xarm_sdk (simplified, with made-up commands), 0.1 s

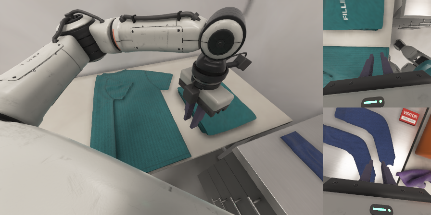R 238 -525 983, 14 -11 -98, -64 -77 0, 30. L 369 16 962, 0 0 -100, -64 -77 0, 25. Base. Head 22 52. Camera 140 28 1294, 58 23 -78, 38 -93 0
right.set_servo_cartesian([238.2, -525.3, 983.1, -179.9, -10.2, -39.9])
right.set_gripper_position(201)
left.set_servo_cartesian([369.0, 16.3, 961.9, 179.9, 0.2, -39.9])
left.set_gripper_position(165)
base.move(0.0, 0.0, 0.0)
head.move(22.1, 51.5)

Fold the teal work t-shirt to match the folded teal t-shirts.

head.move(22.6, 51.5)
